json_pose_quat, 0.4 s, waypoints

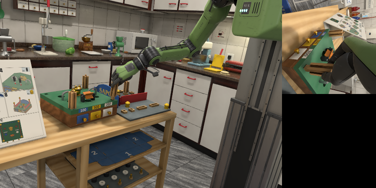R 420 -415 956, 25 -62 -74, 92 40 -3, 7, tips 17 31 124, 15 61 125, 6 45 62, -10 43 56. Base. Camera 839 527 1225, -50 -82 -28, -87 48 12
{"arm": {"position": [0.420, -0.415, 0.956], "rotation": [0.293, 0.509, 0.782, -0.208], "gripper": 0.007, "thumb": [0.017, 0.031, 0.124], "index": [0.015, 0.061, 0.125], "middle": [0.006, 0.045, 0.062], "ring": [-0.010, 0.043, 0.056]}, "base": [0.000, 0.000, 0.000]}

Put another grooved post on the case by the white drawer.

{"arm": {"position": [0.420, -0.415, 0.951], "rotation": [0.293, 0.510, 0.782, -0.207], "gripper": 0.000, "thumb": [0.019, 0.060, 0.112], "index": [0.022, 0.032, 0.112]}}
